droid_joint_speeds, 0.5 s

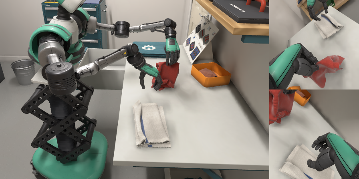R joints 94 72 -83 124 65 -65 45, 497 -212 951, -1 0 -100, 98 20 -1, 40, tips 15 19 124, 21 75 126, 4 74 125, -12 75 122, -28 77 109. L joints 83 18 -53 59 89 -84 -51, 611 37 965, 1 -1 -100, -9 100 -1, 0, tips 14 -36 125, 21 -50 126, 3 -49 127, -13 -47 122, -28 -49 110. Torso joints 221. Base. Camera 434 -1206 1520, -1 86 -51, 100 2 2

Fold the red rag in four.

[0.00, 0.00, 0.00, 0.00, 0.00, 0.00, 0.00, 0.58, 0.000, 0.000, 0.000, 0.000, 0.000, 0.000, 0.000, 0.000, 0.000, 0.000, 0.000, 0.000, 0.000, 0.000, 0.000, 0.06, 0.04, 0.04, 0.14, -0.01, -0.07, 0.18, 1.00, 0.000, 0.000, 0.000, 0.000, 0.000, 0.000, 0.000, 0.000, 0.000, 0.000, 0.000, 0.000, 0.000, 0.000, 0.000, 0.000, 0.000, 0.000, 0.000]
